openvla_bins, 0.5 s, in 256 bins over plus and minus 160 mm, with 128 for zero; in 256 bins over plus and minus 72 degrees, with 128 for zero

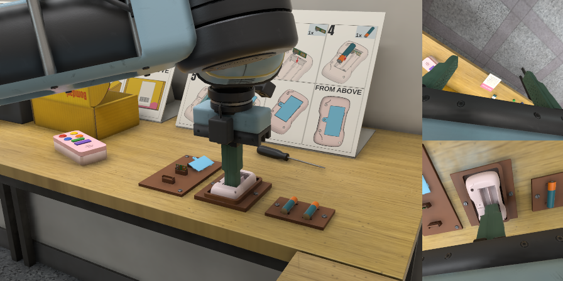R 34 62 737, 3 93 36, 87 16 -47, 0. L -508 -165 683, 1 94 34, -100 -2 10, 110. Camera 1145, -1 -94 -34

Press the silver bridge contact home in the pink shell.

128 137 130 128 128 128 0 128 128 128 128 128 128 255
